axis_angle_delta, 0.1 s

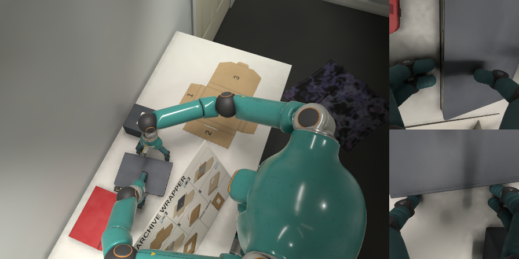R 544 -41 19, -4 14 -99, 99 14 -2, 99, tips 0 -59 146, 12 57 146, -12 58 147. L 513 99 13, 13 -37 -92, 21 -90 39, 49, tips 0 34 131, 12 -32 131, -12 -31 131. Base. Camera 160 300 1239, 21 -39 -90, -90 -44 -2

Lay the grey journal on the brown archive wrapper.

right position: 0.0 0.1 0.0; gripper: 9.9; thumb: 0.0 0.0 0.0; index: 0.0 0.0 0.0; middle: 0.0 0.0 -0.1
left position: 0.0 -0.1 -0.3; rotation: -0.98 0.03 -0.21 0.2; gripper: 5.0; thumb: 0.0 0.0 0.0; index: 0.0 0.0 0.0; middle: 0.0 -0.3 0.2
base: 0.0 0.0 0.0
